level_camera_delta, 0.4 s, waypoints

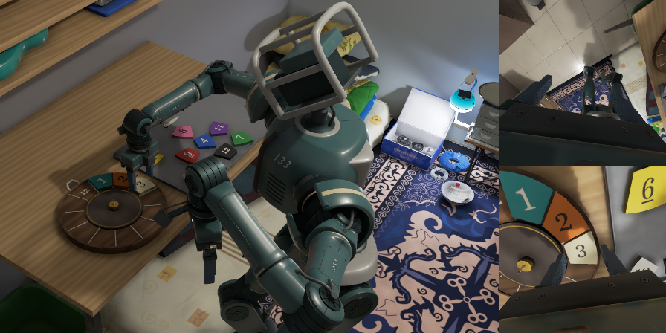R -235 1360 1490, 0 100 0, 57 0 82, 64. L -28 1025 910, 0 100 0, -21 0 98, 110. Base. Camera 1412, 4 65 76, 100 -6 0

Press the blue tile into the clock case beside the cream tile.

R591490627501529500500 L500500500 B500500500
